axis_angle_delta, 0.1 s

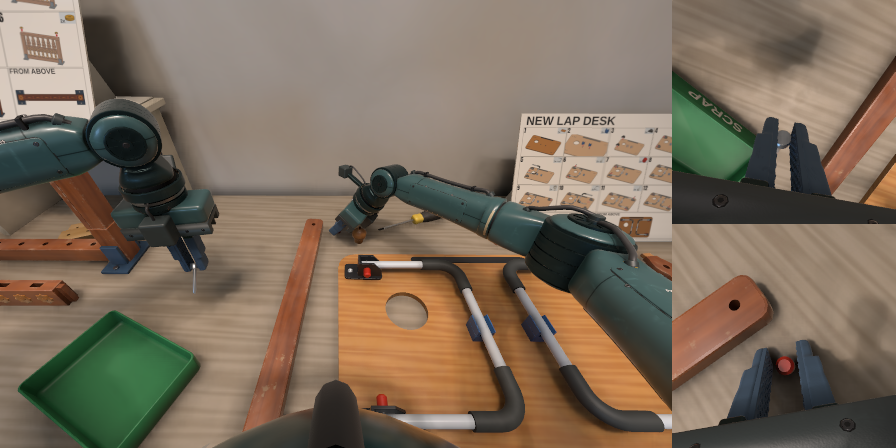R 630 -4 16, 28 50 -82, 87 -49 0, 23. L 398 227 141, 0 -1 -100, 12 -99 1, 12. Base. Head 0 40. Camera 114 0 459, 77 0 -64, 0 -100 0

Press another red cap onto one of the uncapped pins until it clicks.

right rotation: -0.67 -0.47 -0.57 0.1; gripper: 0.0
left position: 0.0 0.0 0.0; gripper: 0.0
base: 0.0 0.0 0.0
